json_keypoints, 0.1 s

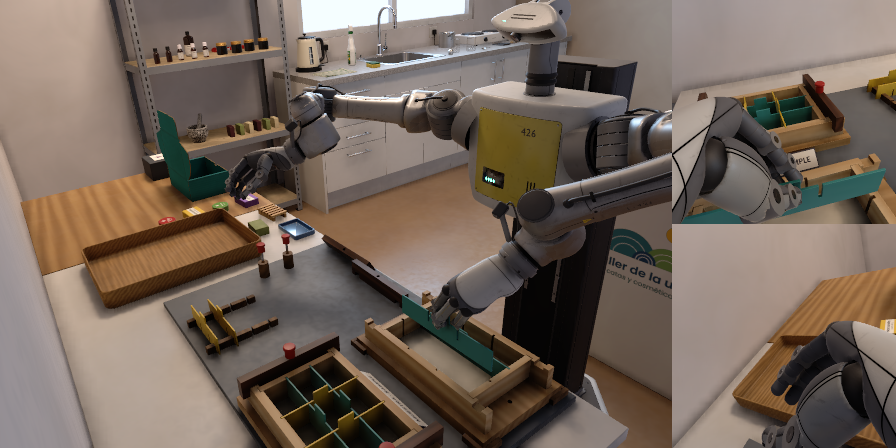R 657 -351 1024, 80 19 -57, 24 -97 0, 30, tips 15 28 134, 25 74 136, 7 74 136, -12 74 132. L 538 192 923, 6 -49 -87, -100 -5 -4, 0, tips 17 -42 134, 25 -57 135, 6 -58 135, -11 -46 60. Base. Camera 1069 688 1449, -49 -75 -43, -82 57 -6
{"right": {"points": [561.9, -374.2, 1092.4, 651.6, -326.7, 1023.7, 663.4, -375.0, 1023.7], "thumb": [14.8, 28.0, 134.3], "index": [24.9, 73.7, 135.6], "middle": [6.6, 73.9, 135.8], "ring": [-11.7, 74.1, 131.8]}, "left": {"points": [531.2, 250.9, 1026.9, 528.2, 191.8, 922.1, 548.2, 192.7, 922.9], "thumb": [17.2, -42.3, 134.0], "index": [25.2, -57.0, 135.3], "middle": [6.4, -58.2, 134.9], "ring": [-10.7, -46.5, 59.8]}, "base": [0.0, 0.0, 0.000]}

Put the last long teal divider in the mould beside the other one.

{"right": {"points": [563.0, -374.8, 1091.5, 652.7, -327.3, 1022.9, 664.4, -375.5, 1022.8], "thumb": [15.1, 27.7, 134.4], "index": [24.8, 74.0, 135.6]}, "left": {"points": [531.5, 251.3, 1017.1, 527.8, 192.4, 912.2, 547.8, 193.3, 912.9], "thumb": [16.7, -51.3, 131.0], "index": [24.6, -52.2, 133.3], "middle": [6.8, -55.2, 133.0], "ring": [-10.7, -45.7, 60.5]}, "base": [0.0, 0.1, 0.000]}
